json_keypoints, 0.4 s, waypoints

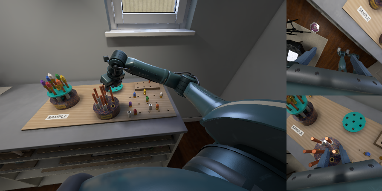R 582 -121 166, 49 20 -85, 37 -93 -1, 31. L 467 368 296, 0 0 -100, 0 -100 0, 110. Base. Head -32 40. Camera 102 -44 490, 65 -40 -65, -52 -85 0
{"right": {"points": [522.9, -145.2, 267.5, 572.5, -97.3, 166.0, 591.3, -144.9, 165.6]}, "left": {"points": [466.5, 367.7, 416.5, 466.6, 302.7, 296.4, 466.5, 432.7, 296.5]}, "base": [0.0, 0.0, 0.000], "head": [-0.552, 0.704]}

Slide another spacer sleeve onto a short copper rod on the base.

{"right": {"points": [488.3, -204.2, 271.5, 531.1, -150.0, 170.1, 555.9, -194.8, 169.5]}, "left": {"points": [466.3, 367.6, 416.4, 466.5, 302.6, 296.3, 466.3, 432.6, 296.4]}, "base": [-0.1, 0.0, 0.000]}
